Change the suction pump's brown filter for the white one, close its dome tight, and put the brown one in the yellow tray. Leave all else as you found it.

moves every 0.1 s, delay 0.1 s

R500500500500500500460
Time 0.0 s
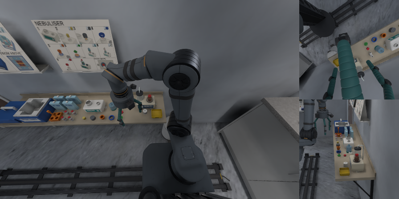C552 R469636323500600500403500477128e521545304

R501501502500502500460
R503502505501505500460
R505503510501509501460
R507504514502512501460
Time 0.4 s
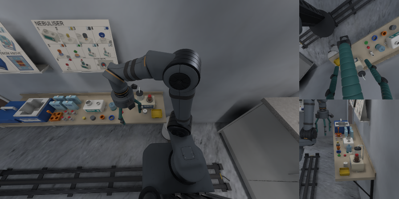C552 R470637325500600501402500482112e521545305

R509505517502515501460
R510505518502516502460
R510505519502517502460
R510505519502517502465
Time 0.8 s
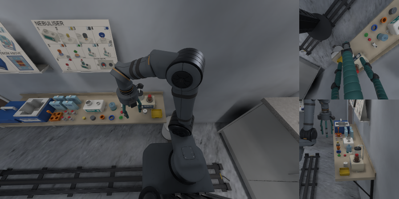C552 R473639332498600504400498504076e524545306

R510506519503517502500
R510506519503517502500
R510505519502517502500
R510505519502517502500
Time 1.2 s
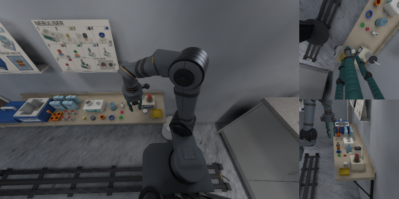C552 R478641340497600508405495530046e526545307

R510505520502517502500
R510505519502517503500
R511505519502517503500
R511505519502517503500
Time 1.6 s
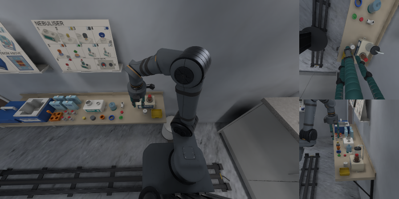C552 R482644349495599511416490554046e528545309

R510505520502517503500
R510505520502517503500
R510505519502517504500
R510505518502517504500
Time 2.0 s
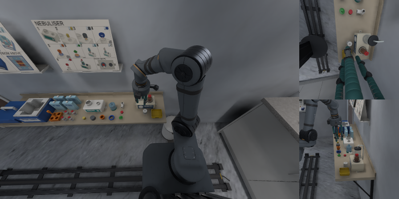C552 R487646357494599515433485573046e529546311

R510505519502517504500
R510505519502516504500
R510505519502516504500
R510505519502517504500
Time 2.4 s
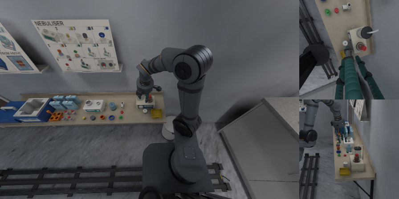C552 R491648365493598519455480587046e530546314

R510505519501517504500
R510506519501516505500
R510506520502516505500
R511506519501517505500
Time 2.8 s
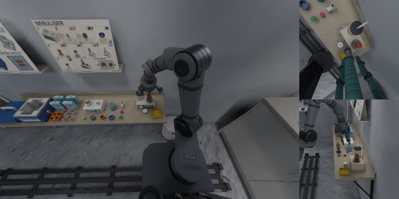C552 R496651374491597522480476595046e531547317

R510506519501517505500
R509506518501516505500
R510507518501516505500
R510508518502516506500
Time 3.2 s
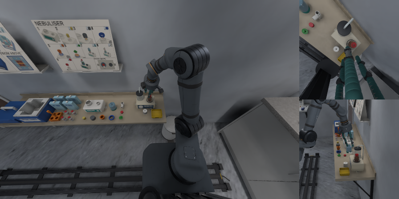C552 R500654382490596526506475597046e532548322

R509509517502516506500
R508508515501514505500
R506508511500511504500
R503507506500508503500
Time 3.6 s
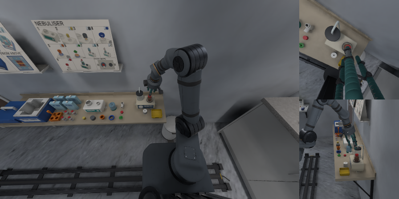C552 R504657389489595529529475592046e532550326

R502504502501504501500
R500501500
R499500500500500500500
hold
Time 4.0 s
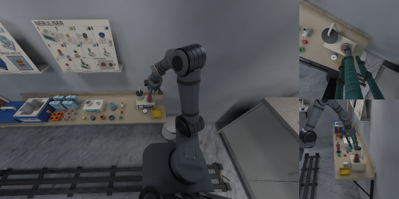C552 R504659390489595531535475590046e532551328

hold
R500500501
R499502502498502500500
R498505504495504499500
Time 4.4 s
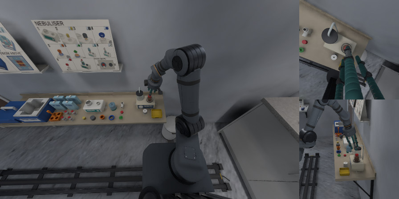C552 R504659390489595530535476590046e532551328

R496508506491505498500
R495511508488507497500
R494515508486509496500
R495518506487509496500
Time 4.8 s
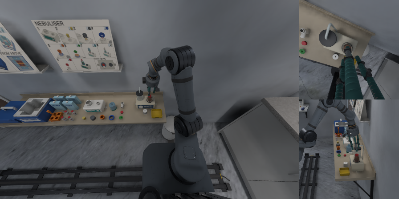C552 R503663393494599516543488589046e528555336

R497520503489508496500
R499521501492506497500
R500520500496503499500
R501517500499501500476
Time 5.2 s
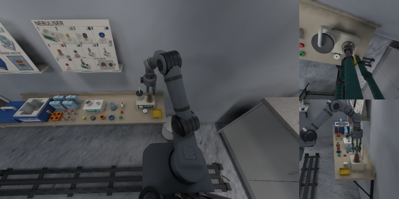C552 R501672394500600500552500585046e521565347

R501511500
R500505500
R499502500
R500501499
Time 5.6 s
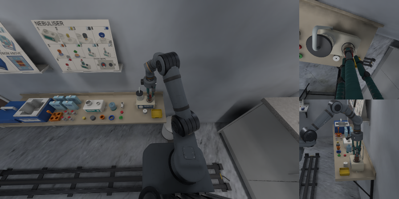C552 R501676394499600500552500585031e520568350

hold
hold
hold
R501501498499500499490
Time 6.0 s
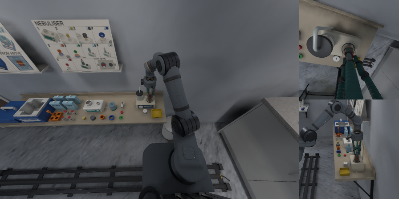C553 R501676394499600501552500585029e520568350

hold
hold
R501501498500496500500
R501501499500489500500
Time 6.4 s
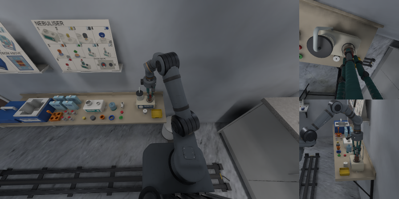C552 R501676394500600501552500585029e520568350

R501501499499472500500
R501501499499455499500
R501501499500447499500
R501501499500445499500
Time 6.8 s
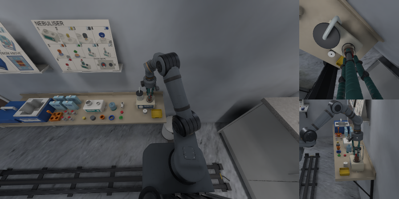C552 R501676395500600500505500600029e520569350

R501501499500445499500
R501501499500445499500
R501501499500445499500
R501501500500445499500
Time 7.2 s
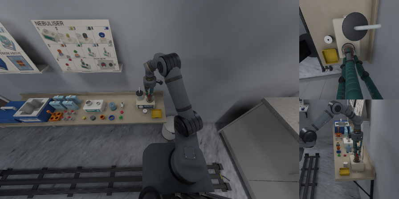C552 R501676395499600500431499572029e521569350

R500501500500445499500
R500501500500449499500
R500501500500468499500
R501501500500488499500
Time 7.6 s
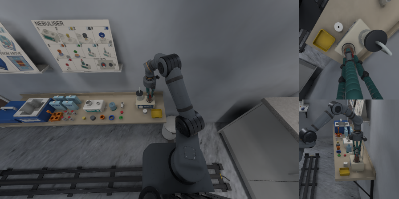C552 R501676395499600500400499505029e522570350

hold
hold
R500501500500506499510
R500501500500515499508
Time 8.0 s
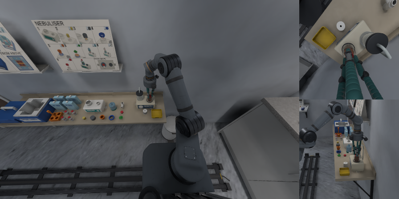C552 R501676395499600500400499502029e522570350

R500501500500532500500
R500500500500547500500
R501499500500554500500
R500500500500555500500
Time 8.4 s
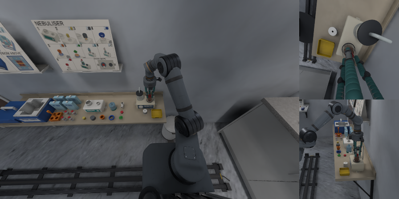C552 R501676395500600500415500553037e521570350

R500500500500556500500
R500500500500555500500
R500500500500555500500
R500500500500555500500
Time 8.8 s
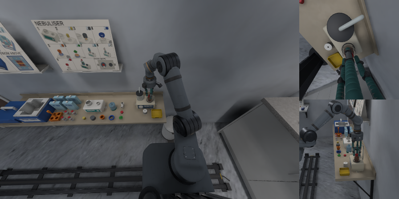C552 R501676395500600500482500598037e521569350

R499500500500555500500
R500500500500555500500
R500500500500556500500
R500500500500556500500
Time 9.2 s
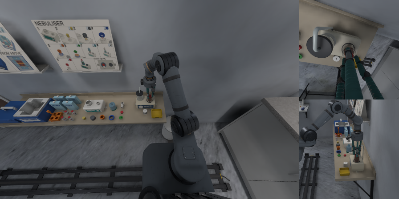C552 R501676395500600500561500579037e519568350

R500500500500555500500
R500500499500555500500
R500500499500555500500
R500500500500555500500
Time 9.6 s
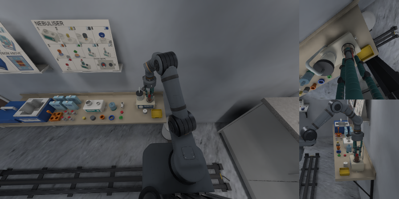C552 R501676394500600500600500508037e518568350

R500500501500555500500
R500500501500555500500
R500500500500555500500
R500500500501555500500
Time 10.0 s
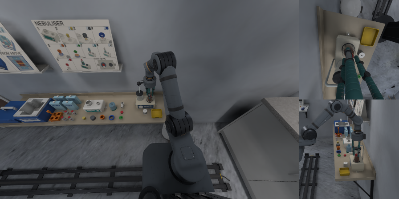C552 R501676395500600499573500431037e516567350

R500500500501555499500
R500500499500556499500
R500500500500555500500
R500500500500555500500
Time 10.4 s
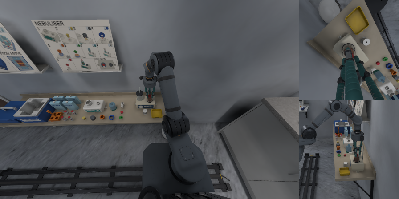C552 R501676394500600500498500400037e514567349

R500500500500556500500
R500500500500555500500
R500500500500555500500
R500500500500550499485
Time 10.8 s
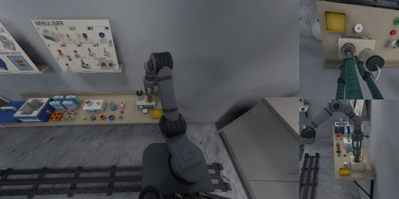C552 R501676395499600500424499435037e512567349

R500500500500525499500
R500500500500495500500
R500500500500469500500
R500500500500452500500
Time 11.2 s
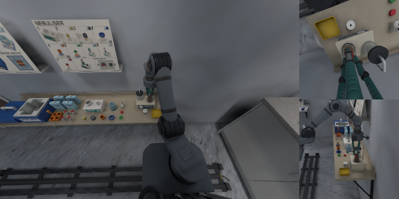C552 R501676395500600500412500452029e512567349

R501500500500445500500
R501500500500445500492
R501500500500445500500
R500500500500444500500
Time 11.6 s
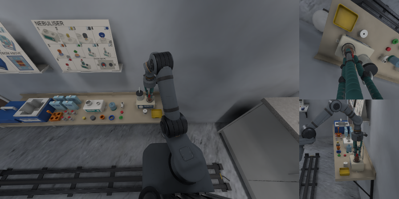C552 R501676395500600500474500404028e513567349

R500500500500444500500
R501500500500445500500
R501500500500445500500
R501500500500445500500
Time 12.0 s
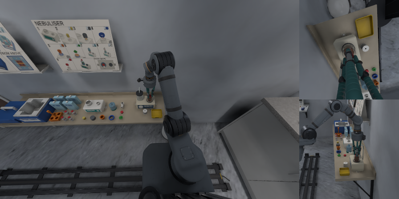C552 R501676395500600500554500416028e515567350

R501500500500445500500
R501500500500445500500
R501500500500445500500
R501500500500445500500
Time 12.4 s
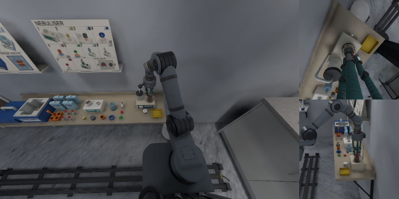C552 R501676395500600500599500483028e516567350

R501500500500444500500
R501500500500444500500
R501500500500445500500
R501500500500445500500
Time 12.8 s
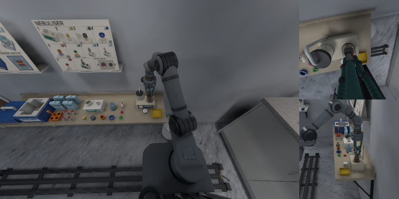C552 R501676395500600500578500562028e518568350

R501500500500444500500
R501500500500445500500
R500500500500445500500
R500500500500444500500
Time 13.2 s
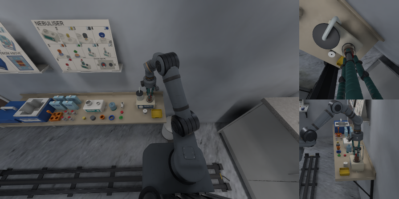C552 R501676395500600500507500600028e519569350

R500500500500445500500
R501500500500445500500
R501500500500444500500
R500500500500444500500
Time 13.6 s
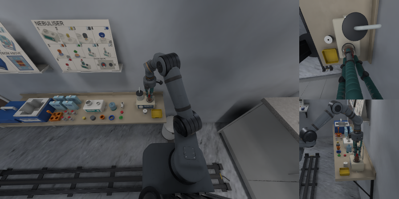C552 R501676395500600500431500572028e521569350

R500500500500445500500
R500500500500448500500
R500500500500468500500
R500500500500489500500
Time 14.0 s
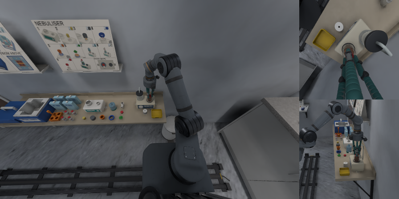C552 R501676395500600500400500503028e522570350

hold
hold
R500500500500506500510
R500500500500516500509
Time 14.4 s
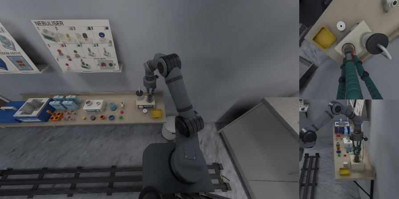C552 R501676395500600500400500501028e522570350

R500500500500533500500
R500500500500547500500
R500500500500553500500
R500500500500555500500
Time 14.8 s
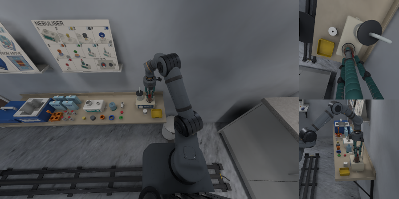C552 R501676395499600500415500553037e521570350

R500500500500556500500
R500500500500555500500
R500500500500555500500
R500500500500555500500
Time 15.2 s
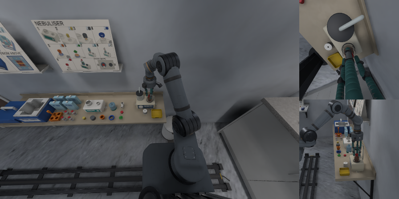C552 R501676395500600500482500598037e520569350

R500500500500555500500e500501500
R500500500500555500500
R500500500500555500500
R500500500500555500500
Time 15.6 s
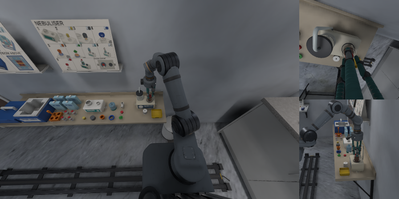C552 R501676395500600500561500579037e519569350

R500500500500555500500
R500500500500556500500
R500500500500555500500
R500500500500555500500
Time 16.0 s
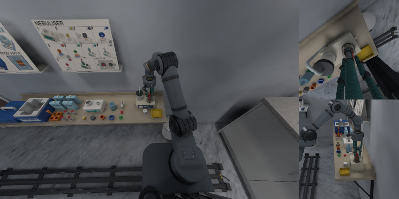C552 R501676395500600500600500508037e518568350

R500500500500556500500
R500500500500555500500
R500500500501555500500
R500500500501555500500
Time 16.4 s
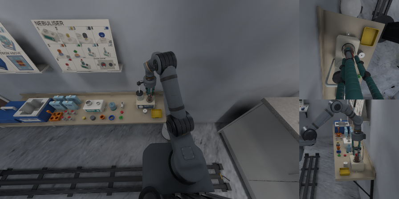C552 R501676395500600500573500432037e517568350

R500499500500555500500
R500500500500555500500
R500500500500556499500
R500500499500555499500
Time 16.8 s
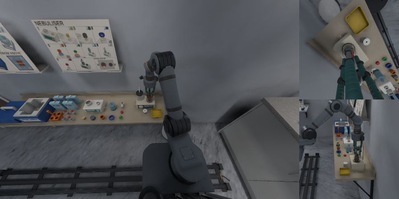C552 R501676395500600500499500400037e515567350

R500500500500555500500
R500500500500555500500
R500500500500555500500
R500500500500550499484
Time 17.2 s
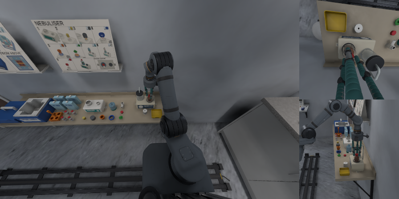C552 R501675394500600500425499434037e513567349

R500500500500525499500
R500500500500496500500
R500500500500469500500
R500500500500452500500
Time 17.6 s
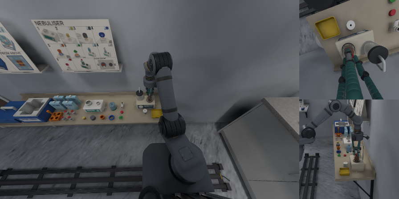C552 R501675395500600500412500452029e512567349

R500500500500446500500
R501500500500445500492
R501500500500444500500
R501500500500444500500
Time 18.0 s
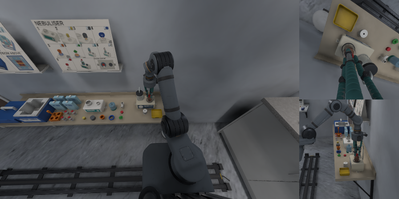C552 R501675395500600500474500403028e513567349

R501500500500445500500
R501500500500445500500
R501500500500445500500
R501500500500445500500
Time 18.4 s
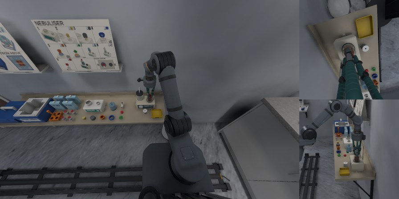C552 R501675395500600500554500416028e515567350

R501500500500445500500
R501500500500444500500
R501500500500444500500
R501500500500445500500
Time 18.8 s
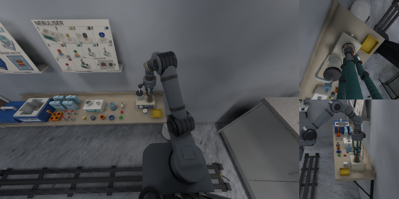C552 R501675395500600500599500484028e517567350

R501500500500445500500
R501500500500444500500
R501500500500444500500
R501500500500445500500
